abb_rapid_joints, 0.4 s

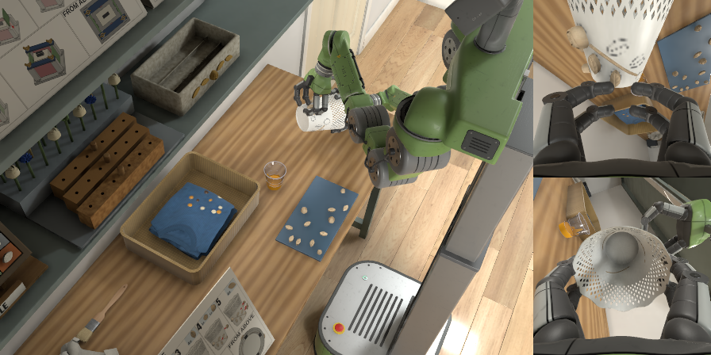R joints 50 -8 39 26 139 -135 -56, 437 -246 161, 57 81 14, 14 -26 95, 112, tips 19 -65 147, 18 63 147, -18 63 147, -18 -62 147. L joints -48 25 45 32 31 -134 62, 496 -141 232, 18 27 -94, -85 52 -1, 20, tips 18 18 131, 18 -18 130, -18 -18 130, -18 18 131. Torso joints 831. Base. Camera -22 1138 1606, 28 -55 -78, -87 -49 3
T_ROB_R: MoveAbsJ [49.8,-8.5,38.9,26.5,139.4,-135.4,-56.3], vmax, fine, tool0;
T_ROB_R: g_MoveTo 112.1;
T_ROB_R: Set_thumb [18.9,-64.6,147.0];
T_ROB_R: Set_index [18.4,63.5,147.1];
T_ROB_R: Set_middle [-18.4,63.4,147.0];
T_ROB_R: Set_ring [-18.4,-62.5,147.0];
T_ROB_L: MoveAbsJ [-47.8,25.5,44.6,32.0,30.7,-134.5,61.6], vmax, fine, tool0;
T_ROB_L: g_MoveTo 20.4;
T_ROB_L: Set_thumb [18.0,18.4,130.9];
T_ROB_L: Set_index [18.4,-17.9,129.9];
T_ROB_L: Set_middle [-18.4,-17.8,130.4];
T_ROB_L: Set_ring [-18.4,18.1,130.6];
Set_torso [831.3];
Set_base [0.0,0.0,0.0];

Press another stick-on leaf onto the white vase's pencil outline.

T_ROB_R: MoveAbsJ [49.7,-8.5,39.0,26.5,139.8,-135.5,-56.3], vmax, fine, tool0;
T_ROB_R: g_MoveTo 97.0;
T_ROB_R: Set_thumb [18.3,-33.6,150.0];
T_ROB_R: Set_index [18.4,24.6,148.1];
T_ROB_R: Set_middle [-18.4,23.6,147.9];
T_ROB_R: Set_ring [-17.4,-25.3,148.1];
T_ROB_L: MoveAbsJ [-47.8,25.5,44.9,31.7,30.9,-134.8,61.7], vmax, fine, tool0;
T_ROB_L: g_MoveTo 20.5;
T_ROB_L: Set_index [18.4,-18.4,130.4];
T_ROB_L: Set_middle [-18.4,-17.9,130.3];
T_ROB_L: Set_ring [-18.4,18.2,130.5];
